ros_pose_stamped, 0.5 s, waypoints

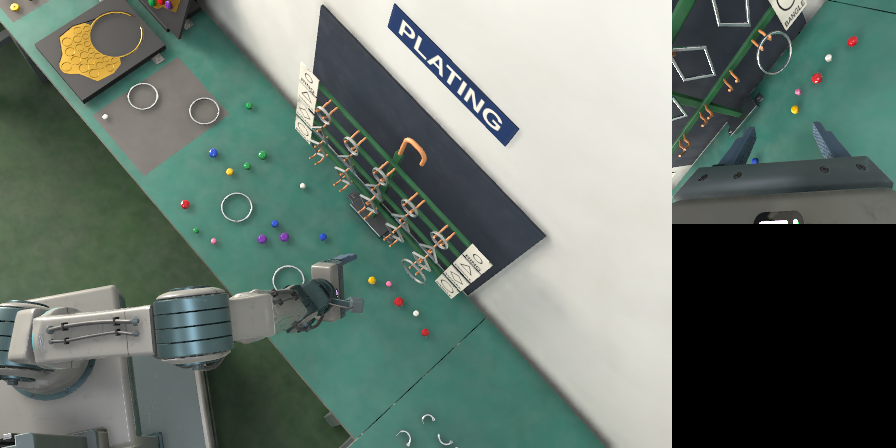R 109 -586 69, 30 -62 -72, -89 9 -45, 81. Base. Camera -181 -359 1485, 28 -15 -95, -21 -97 9
pose: {position: {x: 0.1094, y: -0.5857, z: 0.0693}, orientation: {x: 0.567, y: -0.734, z: 0.366, w: 0.077}}
gripper: {position: 0.0810}
base: {forward: 0.0000, left: 0.0000, turn_left: 0.000}

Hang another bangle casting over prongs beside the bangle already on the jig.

pose: {position: {x: 0.1416, y: -0.4763, z: 0.0558}, orientation: {x: 0.633, y: -0.770, z: 0.074, w: 0.019}}
base: {forward: -0.0001, left: 0.0000, turn_left: 0.000}
